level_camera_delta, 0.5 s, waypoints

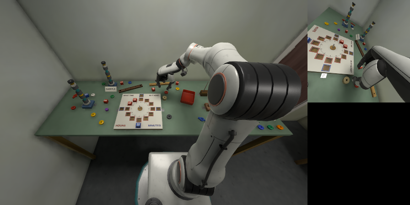R 73 499 568, -2 100 0, -92 -2 40, 24, tips 21 34 177, 21 99 178, 9 61 105, -14 57 94, -30 56 84. Base. Head 0 50. Camera 1410, 0 77 64, 100 0 0

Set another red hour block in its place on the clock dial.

R693462532499540499499t500500500i500499500m500500500r500500500l500500499 B500500500 E501500
